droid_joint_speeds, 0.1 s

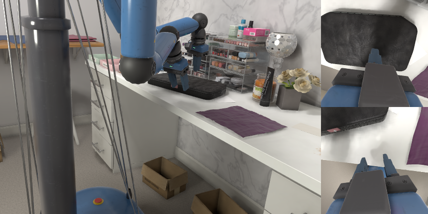R joints -41 -8 116 -10 -85 24, 396 9 830, 40 12 -91, 28 -96 0, 50. L joints -11 23 85 -10 -101 19, 596 154 863, 16 14 -98, 19 -98 -11, 0. Torso joints 672. Base. Camera -298 -920 1126, 52 79 -32, 85 -53 6

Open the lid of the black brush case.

[-0.07, 0.03, -0.10, -0.03, 0.06, 0.08, 0.47, -0.01, 0.49, -0.84, 0.29, 0.22, 0.28, 0.96, 0.000, 0.000, 0.000, 0.00]
